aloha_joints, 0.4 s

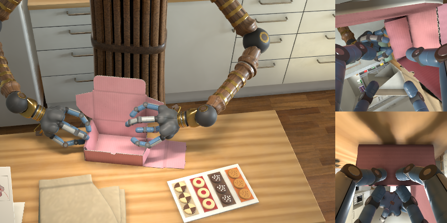R joints 71 49 -106 96 104 -56 -122, 587 -102 930, 2 84 -54, -70 39 60, 32, tips 0 -25 179, 25 0 179, 2 26 179, -26 -2 179. L joints 70 53 -105 95 122 -58 -59, 585 98 997, -4 -93 -36, -47 33 -82, 77, tips 0 49 179, 49 0 179, 0 -48 179, -49 0 179. Torso joints 489. Base. Camera 1837 226 2365, -70 0 -71, -5 100 5
[1.217, 0.925, -1.832, 1.656, 2.132, -1.015, -1.023, 0.40, 0.000, 0.049, 0.179, 0.049, 0.000, 0.179, 0.000, -0.048, 0.179, -0.049, 0.000, 0.179, 1.237, 0.862, -1.846, 1.676, 1.808, -0.979, -2.127, 0.16, 0.000, -0.025, 0.179, 0.025, 0.000, 0.179, 0.002, 0.026, 0.179, -0.026, -0.002, 0.179, 0.489, 0.000, 0.000, 0.000]

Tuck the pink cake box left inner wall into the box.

[1.258, 0.896, -1.870, 1.626, 2.220, -1.011, -0.896, 0.40, 0.000, 0.049, 0.179, 0.049, 0.000, 0.179, 0.000, -0.048, 0.179, -0.048, 0.000, 0.179, 1.224, 0.866, -1.857, 1.671, 1.783, -0.969, -2.111, 0.15, 0.000, -0.025, 0.178, 0.025, 0.000, 0.179, 0.016, 0.025, 0.178, -0.025, -0.012, 0.179, 0.488, 0.000, 0.000, 0.000]
